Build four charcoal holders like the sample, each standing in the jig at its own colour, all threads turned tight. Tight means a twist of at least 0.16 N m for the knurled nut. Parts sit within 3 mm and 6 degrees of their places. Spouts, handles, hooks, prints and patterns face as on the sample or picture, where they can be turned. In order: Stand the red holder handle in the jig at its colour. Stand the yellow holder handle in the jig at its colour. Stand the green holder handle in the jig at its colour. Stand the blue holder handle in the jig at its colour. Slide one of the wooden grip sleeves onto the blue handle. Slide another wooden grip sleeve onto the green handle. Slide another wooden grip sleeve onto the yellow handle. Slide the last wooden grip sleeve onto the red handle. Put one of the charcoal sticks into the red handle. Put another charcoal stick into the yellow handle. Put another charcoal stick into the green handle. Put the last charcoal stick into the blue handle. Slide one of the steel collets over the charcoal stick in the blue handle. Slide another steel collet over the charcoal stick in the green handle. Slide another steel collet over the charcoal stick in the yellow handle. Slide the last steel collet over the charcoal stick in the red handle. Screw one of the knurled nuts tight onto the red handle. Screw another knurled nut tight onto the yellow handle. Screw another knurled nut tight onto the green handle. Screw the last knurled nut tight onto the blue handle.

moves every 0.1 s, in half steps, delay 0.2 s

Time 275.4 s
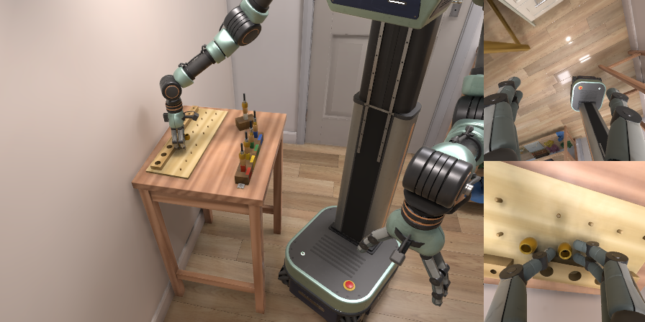C541 R427710519500600496501496400026t500478645i512521646m488521646e492608539 L563654341500600500427500568126t500575645i512426647m488426647e614613400

hold
Rt500504500i500496500m500495500
Rt500504500i500496500m500495500
Rt500499500i500496500m500498500
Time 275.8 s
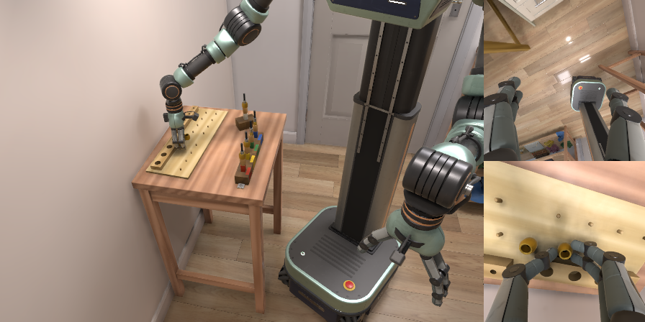C541 R427710519500600496501496400019t500481645i512518646m488517646e492608539 L563654341500600500427500568126t500575645i512426647m488426647e614613400

Ri500496500m500500499
Rt500502499i500501500m500498499
Rt500507499i500500499m500496499
Rt500508498i500498499m500494499
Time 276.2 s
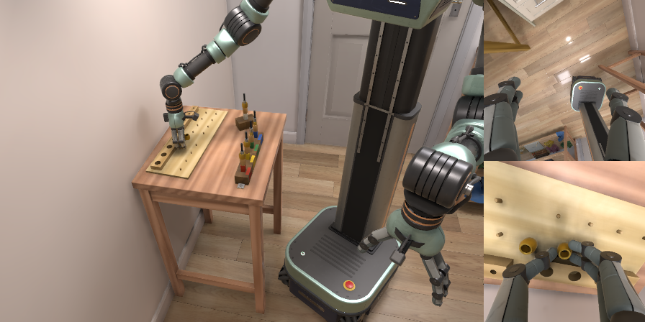C541 R427710519500600496501496400017t500481645i512514646m488515646e492608539 L563654341500600500427500568126t500575645i512426647m488426647e614613400

R503494500t500506498
R503484500i500496499m500494498
R506470500500496500500
R524456496500474500500t500505498
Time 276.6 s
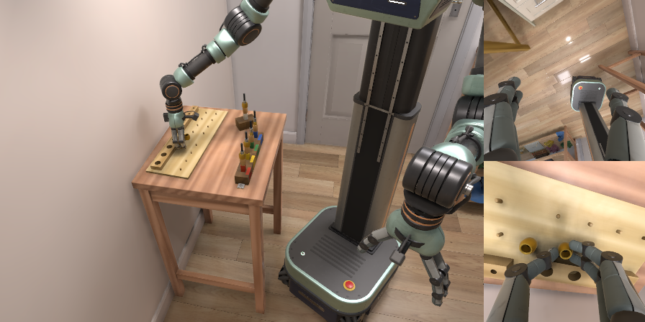C541 R427709519500600496501496400014t500484645i512515646m488515647e492608539 L563654341500600500427500568126t500575645i512426647m488426647e614613400

R548450495501452501500
R571446489501432501500t500506498i500496499m500494498
R584444485501420501500t500507497i500495498m500493497
R589444482501410501500t500508497
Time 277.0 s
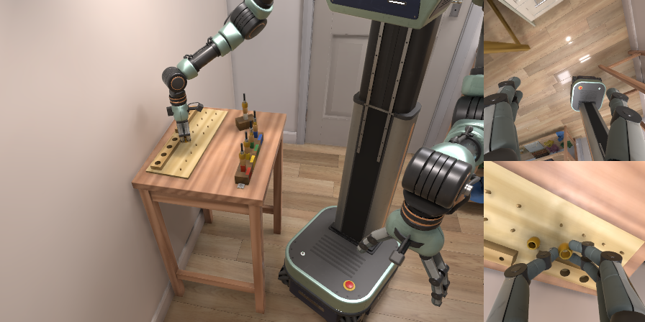C541 R434700518500600497526497404014t500483645i512515646m488514647e497608550 L563654341500600500427500568126t500575645i512426647m488426647e614613400

R592444480500406500500
R592444480501404499500
R596446481501402499500
R596448481501404499500
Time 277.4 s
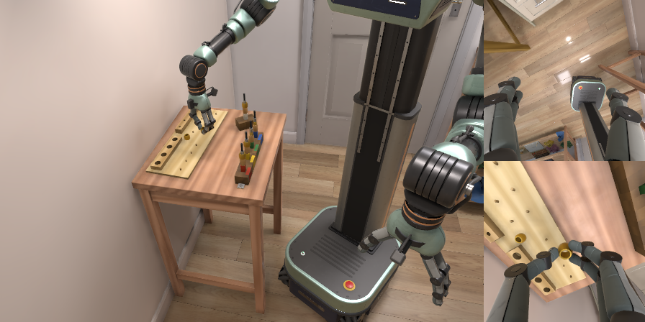C541 R453688514500600499581499441013t500484645i512514646m488514646e505603566 L564654341500600500427500568126t500575645i512426647m488426647e614613400

R596450481500404497500
R596452481500402497500
R596456481500402497500
R584464485500416497500
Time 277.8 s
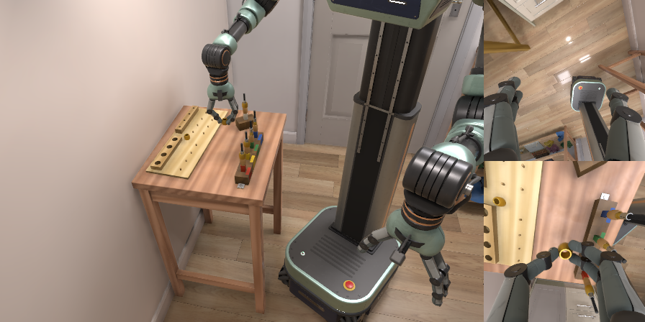C541 R474678510501600501599498511013t500484645i512514646m488514646e511598575 L563654341500600500427500568126t500575645i512426647m488426647e614613400

R574472487500426497500
R554486489500444497500
R534498495500466497500
R517504497501482499500
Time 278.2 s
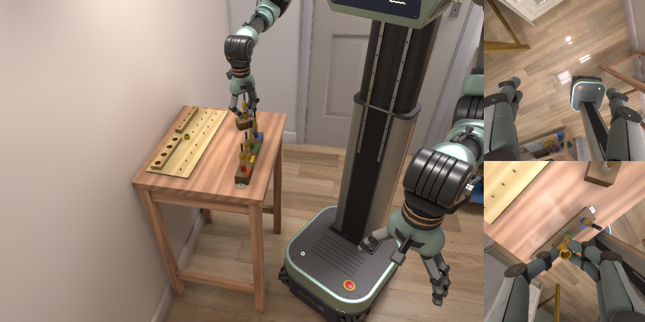C541 R491671506502600502575497566013t500484645i512514646m488514646e521600577 L563654341500600500427500568126t500575645i512426647m488426647e614613400

R506506500
hold
hold
hold
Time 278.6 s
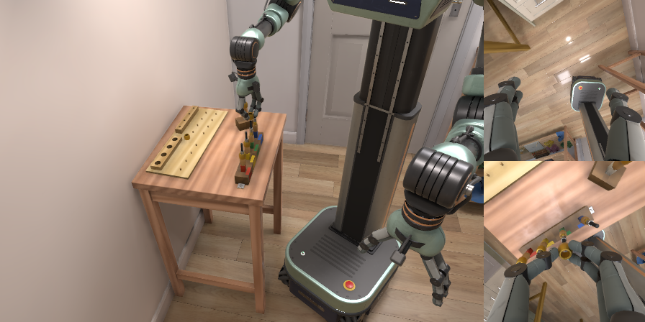C541 R494672506503600503567496574013t500484645i512514646m488514646e528604574 L563654341500600500427500568126t500575645i512426647m488426647e614613400

R501514501499508499500
R501530501497512497500
R501540501497510497500
R501540501499506499500
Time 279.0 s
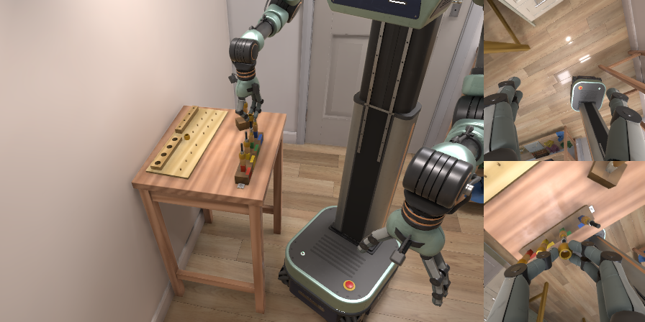C541 R494674506504600502570496572013t500484645i512514646m488514646e529604574 L563654341500600500427500568126t500575645i512426647m488426647e614613400

R503532500
R503524500
R501524501
R501528501
